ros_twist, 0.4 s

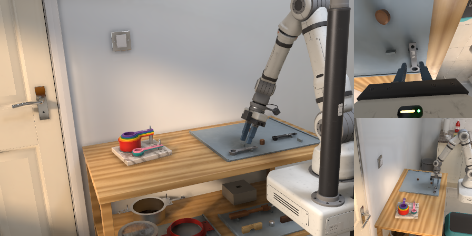R 410 130 61, 1 39 -92, -100 1 0, 34. Base. Camera -833 854 571, 91 -32 -27, -34 -94 -6

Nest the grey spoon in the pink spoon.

twist: {linear: {x: -0.005, y: -0.014, z: -0.021}, angular: {x: 0.01, y: 0.00, z: -0.01}}
gripper: {position: 0.034}
cmd_vel: {linear: {x: 0.000, y: 0.000}, angular: {z: 0.000}}
